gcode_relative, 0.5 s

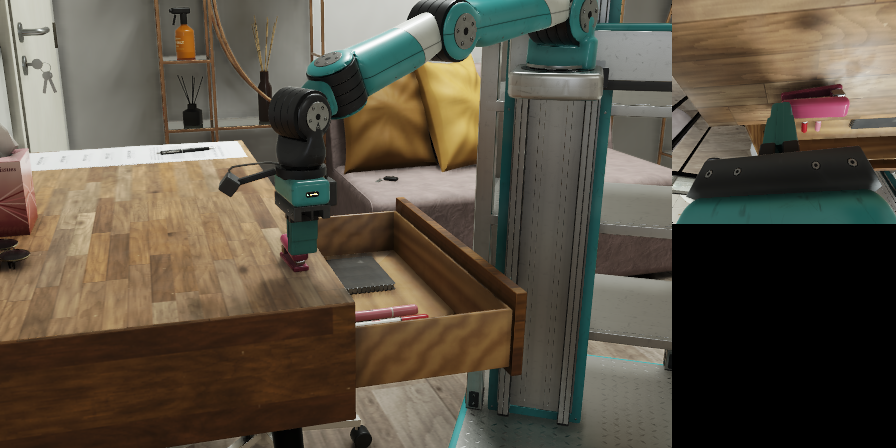R 799 -412 801, 1 -1 -100, -78 -62 0, 0. Camera 1748 -45 1150, -91 -30 -30, -31 95 -1

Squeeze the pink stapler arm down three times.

G91 G1 X1.2 Y-0.6 Z24.5
